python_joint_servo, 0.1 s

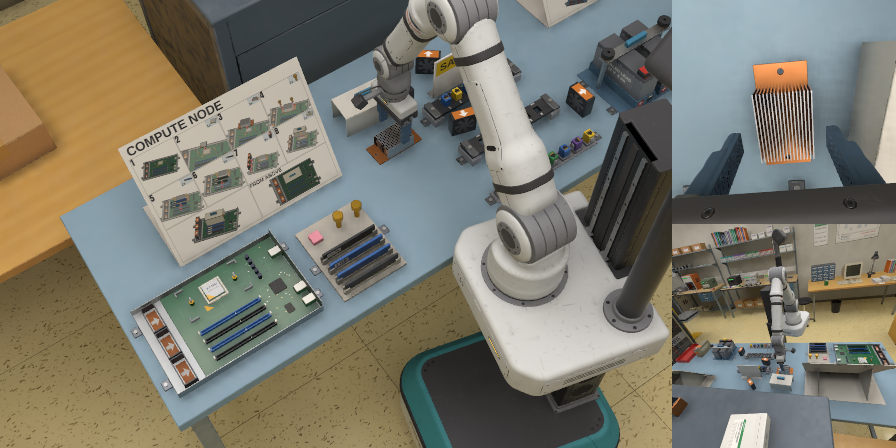R joints 80 36 115 0 28 -95, 146 -469 67, 0 0 -100, 27 -96 0, 72. Torso joints 585. Base. Camera 578 657 1558, -13 -52 -84, -94 33 -6
arm.servo_j([1.388, 0.627, 2.014, -0.006, 0.497, -1.659])
arm.gripper.move(0.072)
torso.move(0.585)
base.move(0.000, 0.000, 0.000)

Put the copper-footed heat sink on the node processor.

arm.servo_j([1.390, 0.627, 2.011, -0.003, 0.502, -1.663])
